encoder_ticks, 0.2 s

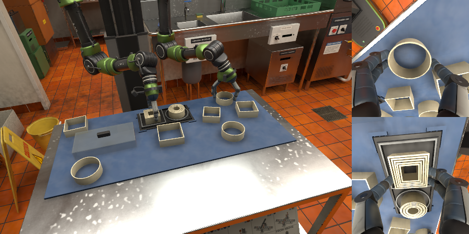R joints -43 5 104 -26 -79 -140, 443 58 49, -2 -1 -100, -100 -2 2, 64, tips 0 -41 145, 12 41 147, -12 40 147. L joints 28 -10 117 -15 -70 -158, 400 423 39, 0 0 -100, 64 77 0, 80, tips 0 48 145, 12 -48 146, -12 -49 147. Torso joints 720. Base. Camera 1277 -9 626, -79 16 -59, 24 97 -6
1554,2102,3227,1752,1151,460,64,0,-41,145,12,41,147,-12,40,147,2369,1935,3384,1878,1247,255,80,0,48,145,12,-48,146,-12,-49,147,720,0,0,2048

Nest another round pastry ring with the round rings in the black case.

1553,2101,3226,1752,1152,462,50,0,-36,145,12,36,147,-12,35,147,2369,1935,3384,1878,1247,255,63,0,41,145,12,-43,146,-12,-43,147,720,0,0,2048
